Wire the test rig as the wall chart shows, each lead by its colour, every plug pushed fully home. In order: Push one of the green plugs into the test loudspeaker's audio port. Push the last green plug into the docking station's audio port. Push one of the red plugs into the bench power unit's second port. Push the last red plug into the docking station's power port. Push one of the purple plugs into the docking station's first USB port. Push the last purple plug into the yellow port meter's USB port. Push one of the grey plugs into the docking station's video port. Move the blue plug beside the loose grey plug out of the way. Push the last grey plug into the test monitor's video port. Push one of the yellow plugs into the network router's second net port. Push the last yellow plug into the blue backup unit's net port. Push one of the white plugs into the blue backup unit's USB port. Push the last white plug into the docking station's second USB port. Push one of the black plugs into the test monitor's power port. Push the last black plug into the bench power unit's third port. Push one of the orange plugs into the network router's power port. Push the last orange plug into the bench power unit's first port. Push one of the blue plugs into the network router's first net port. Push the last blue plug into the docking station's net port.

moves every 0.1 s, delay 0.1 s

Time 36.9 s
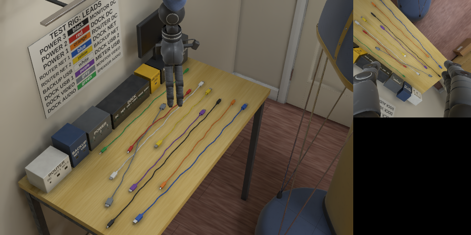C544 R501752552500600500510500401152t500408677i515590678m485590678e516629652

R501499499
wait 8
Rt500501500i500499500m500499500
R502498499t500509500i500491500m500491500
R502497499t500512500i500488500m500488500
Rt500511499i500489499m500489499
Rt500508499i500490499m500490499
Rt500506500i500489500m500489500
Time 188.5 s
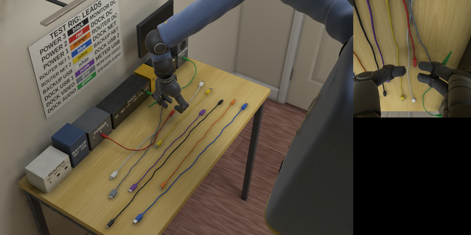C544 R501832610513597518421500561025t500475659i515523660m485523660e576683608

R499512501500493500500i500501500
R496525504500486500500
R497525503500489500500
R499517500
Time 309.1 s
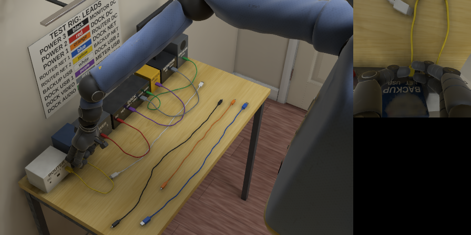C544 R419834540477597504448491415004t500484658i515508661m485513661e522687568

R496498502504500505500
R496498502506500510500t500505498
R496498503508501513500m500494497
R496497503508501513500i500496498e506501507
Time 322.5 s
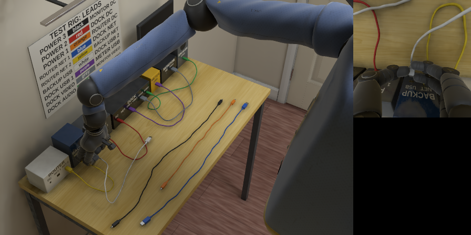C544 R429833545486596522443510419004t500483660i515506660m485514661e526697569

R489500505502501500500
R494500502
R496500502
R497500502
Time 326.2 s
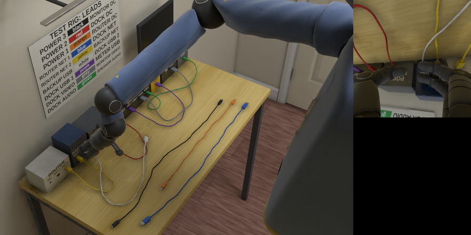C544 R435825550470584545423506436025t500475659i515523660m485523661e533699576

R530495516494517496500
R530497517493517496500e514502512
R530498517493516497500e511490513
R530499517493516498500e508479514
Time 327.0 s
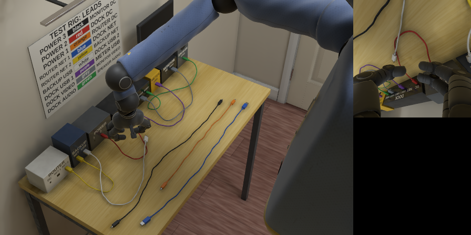C544 R462824565495594534402502479025t500475659i515523660m485523661e546692589

R525507514493515500500
R519506510493515500500
R514505507494512500500
R508503504496508501500
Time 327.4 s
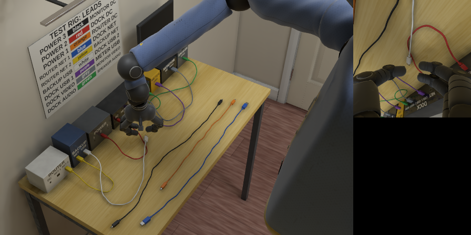C544 R473827571501597524400501501025t500475659i515523660m485523661e557696596

R504501501498504501500
R501500499499502500500
R500499498
hold
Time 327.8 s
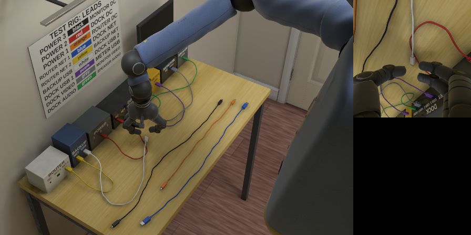C544 R475829572502598520400500509025t500475659i515523660m485523661e561697598

hold
hold
R501498499
hold
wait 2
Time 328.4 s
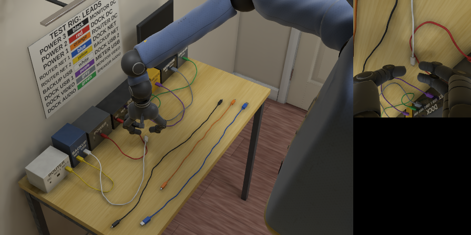C544 R476829572502598519400500509025t500475659i515523660m485523661e561697598

R500507490496498501500
R500517481492497501500e505512499
R501523481491496500500e505515498
R500523485491496501500e506516498
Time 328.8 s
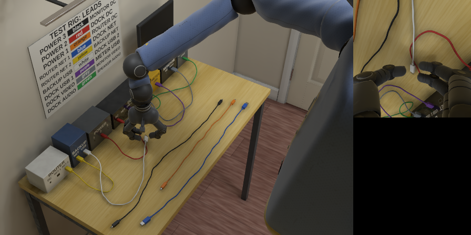C544 R475834567501599512400500506026t500475659i515523660m485523661e562700598

R501519491494498501500
R501511496
R501507498
R502503499
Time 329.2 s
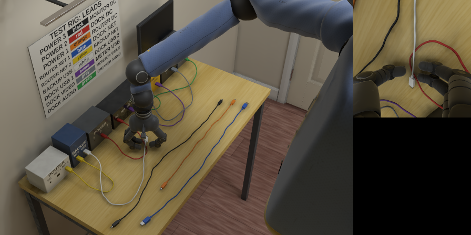C544 R476842564500600505400500504026t500475659i515523660m485523661e563705597

R507500499500503500500
R514499498500505500500
R517499498500506500500
R517499498500506500500
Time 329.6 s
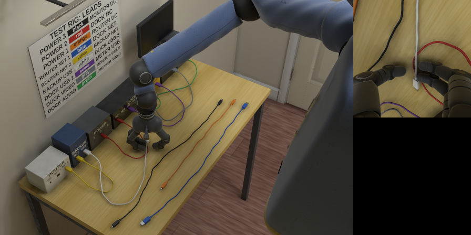C544 R480843564500600505400500509026t500475659i515523660m485523661e566706598

R516500499500506500500
R516500498500506500500
R517499498500507500500
R517499498500507500500e511501505
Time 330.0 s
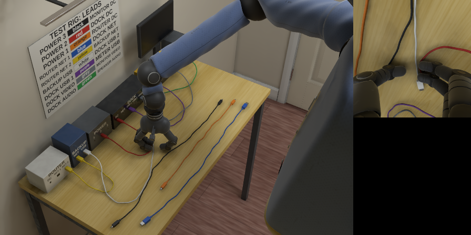C544 R487843564501600505402500518026t500475659i515523660m485523661e572707601

R516499499500506500500
R515498499500506500500
R508496499
R501492500
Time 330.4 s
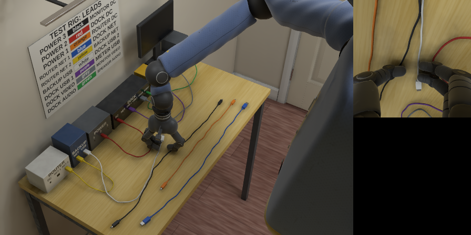C544 R493843564501600505404499527026t500475659i515523660m485523660e578707603

R499481509504499498500
R501471517508498497500
R502475518509498497500
R503485514509498498500e488489498
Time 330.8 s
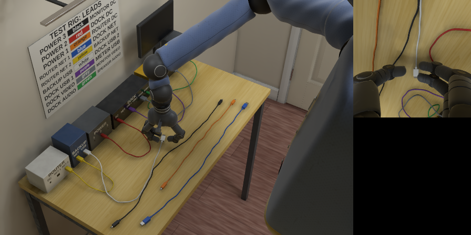C544 R493834569503599512403500526026t500475659i515523660m485523660e577703604

R502493507506499498500e489493497
R500497501
hold
R501499498501500500500
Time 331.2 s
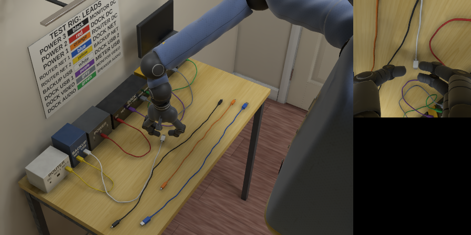C544 R494832572505598519403500525026t500475659i515523660m485523660e574699604

hold
R500498499
R499501500500499500500
R495513502500497500500
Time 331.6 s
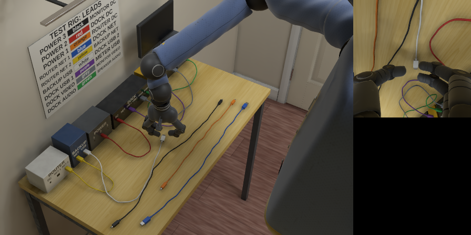C544 R494832572505598519403500524026t500475659i515523660m485523660e573699604

R492524504500495500500
R494522504
R498514501
R500507498
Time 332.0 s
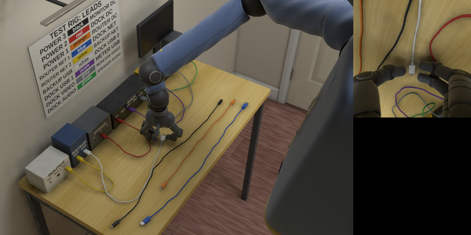C544 R491841574504598519402501520026t500475659i515523660m485523660e572704602

R501503498
hold
hold
Rt500506500i500496500m500495500
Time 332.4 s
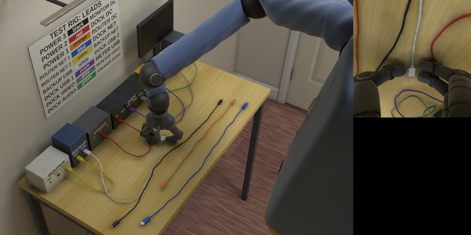C544 R492843574504598519402500520026t500475659i515523660m485523660e572705601

Rt500507500i500495500
Ri500495500m500494500
Rt500503500i500495500m500494500
Rt500502500i500495500m500494500
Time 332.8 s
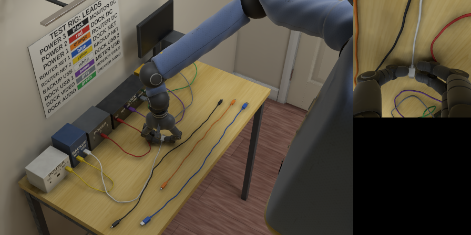C544 R491843574504598519402500520014t500482659i515519660m485518661e572705601

Rt500503500i500495500m500494500
Rt500504500i500495500m500498500
Rt500499499i500495500m500500499
R500499499t500498499i500495500
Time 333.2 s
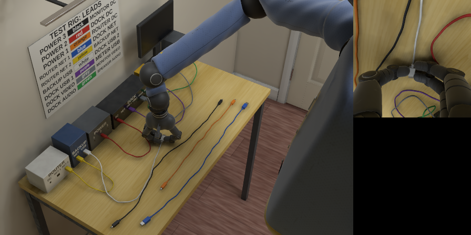C544 R491843574504598519402500520007t500484660i515513660m485515662e572705601

Ri500495500
Ri500495500
Ri500495500
Ri500495500
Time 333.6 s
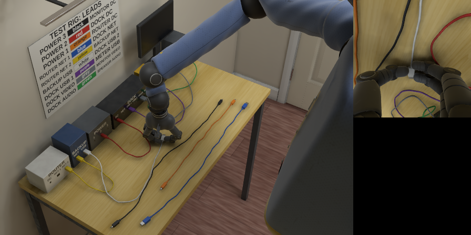C544 R491843574504598519402500520007t500481659i515507660m485514660e572705601

Rt500504499i500498499m500498499
Rt500505498i500499498m500497499
R501496499i500499498m500496499
R500493499
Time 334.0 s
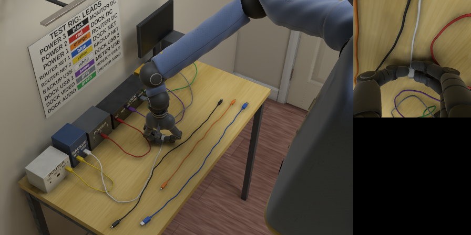C544 R491843574504598519402500520005t500482658i515507661m485514660e572705601

R500489499t500504498i500497498
R500486499t500505498i500496498m500496498e498492502
R500484499t500506498
R500485498i500495497m500495497
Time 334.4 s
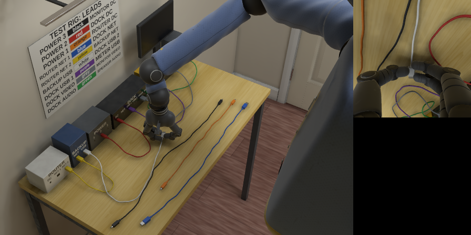C544 R491838574503598519402500520005t500483659i515507661m485514661e572703602

R501491499t500507497m500494497
Ri500494497
Rt500508496m500493497
hold
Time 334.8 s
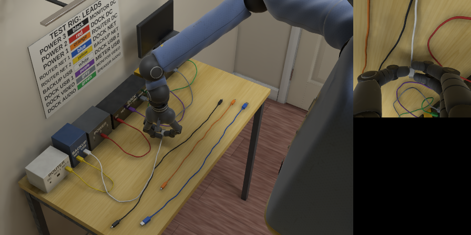C544 R491836574504598519402500520005t500483659i515507661m485514661e573701603

R500497499500498500500i500494496
R499490503501492499500i500493496m500492496
R499482508501485499500
R498478514500482500500
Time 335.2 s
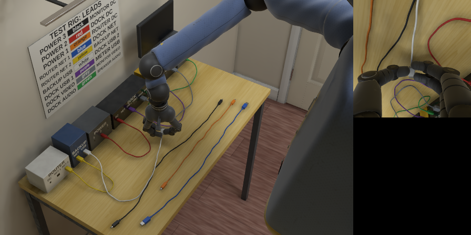C544 R491833576503598520401500511004t500483659i515506661m485514661e573700603

R497478519500482500500
R495481522500481499500e511482509
R495485524500481499500e511484508
R494490526501482500500e511488507
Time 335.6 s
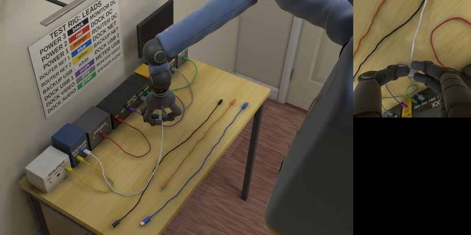C544 R489825585498598520402501482004t500483659i515506661m485514661e578692608

R495495527501482500500e511491506
R492499527501481500500
R489502526501481500500
R487507524501482500500
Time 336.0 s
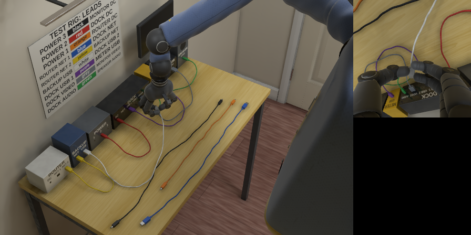C544 R486824597493598519411502455004t500483659i515506661m485514661e582687610

R485509522500482500500
R483510519501481500500
R482511517501481501500e491503496
R484511513501482501500e491502496
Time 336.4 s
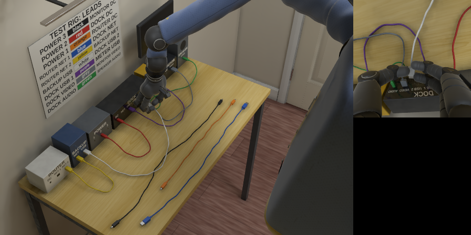C544 R479829607489598517427504431004t500483659i515506661m485514661e581687610

R487509509501483501500
R491506505501489501500
R495502503
R498500500
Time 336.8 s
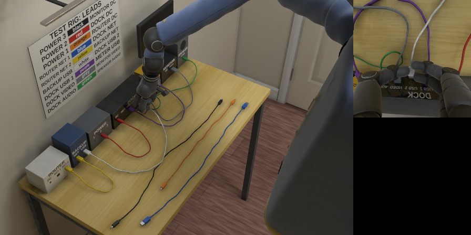C544 R473833612485598515443504418004t500483659i515506661m485514661e577688608

R499499499
hold
hold
R494499503500499501500
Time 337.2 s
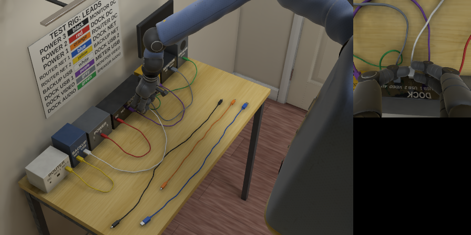C544 R473834612484598515442503418004t500483659i515506661m485514661e577688608

R488500507500498501500
R489500506
R494500503500499500500
R497499501
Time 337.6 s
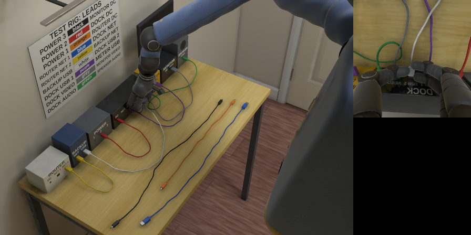C544 R469834614484598514444503417004t500483659i515506661m485514661e574689607

R497498501
R496498502
R495498502
hold
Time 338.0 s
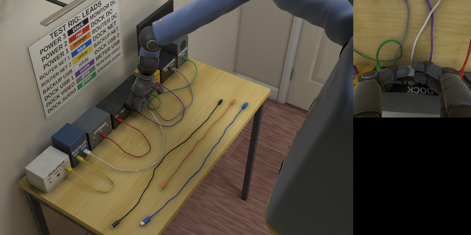C544 R468834615484598514444503417004t500483659i515506661m485514661e573689606

hold
R496498501504500506500
R495498501507500511500t500507496i500495497m500493496e517502507
R496497502508500512500m500493497
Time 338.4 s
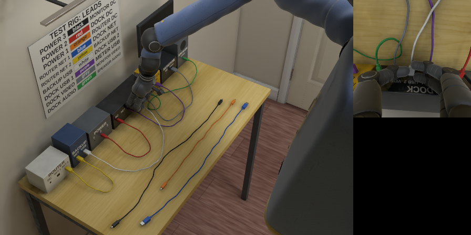C544 R468835615479596518444503417004t500483659i515506660m485514661e575690607

R495496502509500513500t500506497m500494497
R495496501509500513500
R495496501508500513500i500496499
R495496501508500513500
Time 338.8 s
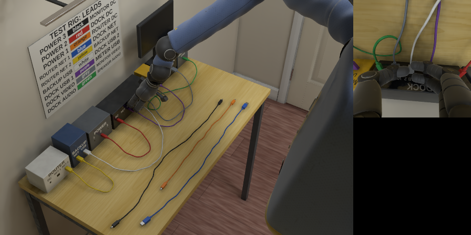C544 R466834616463588530444504417002t500483660i515505659m485509659e584691610

R495496502508500513500i500497500
R494496502505500509500e506504501
Re501501500
hold
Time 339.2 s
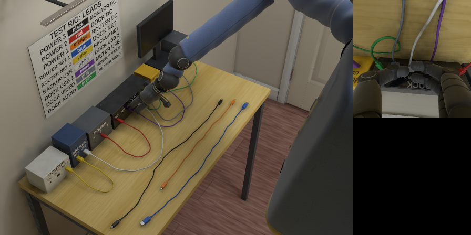C544 R466833616452579537443504418001t500483660i515505658m485508658e590694611

R494497503
Rt500508496i500496501m500499500
R498497500t500512493i500493498m500496498
R502497498t500514491i500491497m500494497
R503497497t500509494i500498499m500500499
